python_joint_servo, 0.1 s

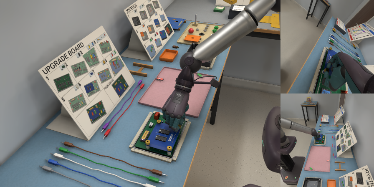R joints 40 33 56 111 14 38 -83, 446 145 32, 0 -1 -100, 14 99 -1, 5, tips 18 32 107, 18 60 108, 6 43 74, -10 40 66, -22 39 60. Torso joints 597. Base. Camera 276 859 693, 33 -75 -57, -92 -39 -3
arm.servo_j([0.690, 0.570, 0.970, 1.940, 0.240, 0.667, -1.456])
arm.gripper.move(0.005)
arm.move_thumb(0.018, 0.032, 0.107)
arm.move_index(0.018, 0.060, 0.108)
arm.move_middle(0.006, 0.043, 0.074)
arm.move_ring(-0.010, 0.040, 0.066)
arm.move_little(-0.022, 0.039, 0.060)
torso.move(0.597)
base.move(0.000, 0.000, 0.000)

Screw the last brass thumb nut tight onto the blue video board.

arm.servo_j([0.599, 0.745, 0.989, 1.731, 0.037, 1.031, -1.713])
arm.move_thumb(0.017, 0.029, 0.107)
arm.move_index(0.018, 0.055, 0.108)
arm.move_little(-0.021, 0.039, 0.060)
